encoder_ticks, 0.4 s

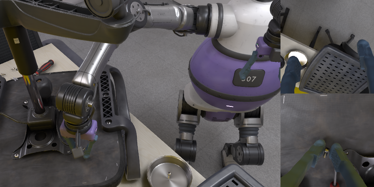R joints -56 141 18 47 -40 77 -11, 584 -566 206, 2 -6 -100, -6 -100 5, 10. L joints 130 4 -97 87 -50 89 -100, 373 -52 342, 0 0 -100, 0 100 0, 100. Torso joints 145. Camera 1040 -377 895, -71 -4 -70, -6 100 1
1410,3656,2253,2581,1595,2922,1928,10,3530,2090,942,3038,1484,3058,913,100,145

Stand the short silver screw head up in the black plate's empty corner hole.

1450,3653,2228,2648,1623,2899,2105,8,3530,2089,942,3038,1484,3058,913,100,145
